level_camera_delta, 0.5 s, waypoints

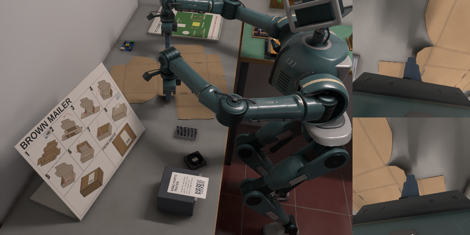R -32 897 1448, 0 99 -15, 8 15 98, 0. L -22 895 1076, -2 98 17, -5 -17 98, 0. Base. Camera 946, 1 69 73, 100 -1 0

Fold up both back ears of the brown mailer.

R504488428474504497501 L498487571525501501500 B500500500
